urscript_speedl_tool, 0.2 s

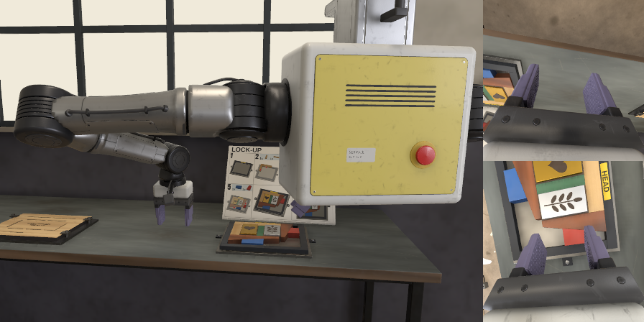R 183 331 1155, -61 79 7, 11 -1 99, 56. L -178 314 977, 1 99 11, -99 0 11, 65. Base. Camera 1288, 0 15 99, 100 -1 0

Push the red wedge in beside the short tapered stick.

speedl(in_tool([0.056, -0.062, -0.101, 0.00, 0.00, 0.00]), a=5) # right
rq_move(0) # right
speedl(in_tool([0.000, 0.000, 0.000, 0.00, 0.00, 0.00]), a=5) # left
rq_move(78) # left
set_base([0.000, 0.000, 0.00])
